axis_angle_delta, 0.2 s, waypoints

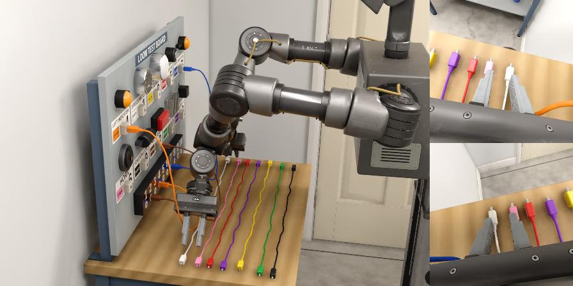R 521 -287 48, -3 -67 -74, -100 3 1, 27. L 540 293 48, 1 67 -74, 100 -2 0, 27. Base. Camera 255 1610 890, 16 -91 -39, -99 -17 0

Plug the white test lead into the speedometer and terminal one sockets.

right position: 1.7 0.0 0.1; rotation: 0.05 -0.56 0.83 0.5
left position: 1.7 0.0 0.0; rotation: -0.40 -0.53 -0.74 0.4
base: 0.0 0.0 0.0
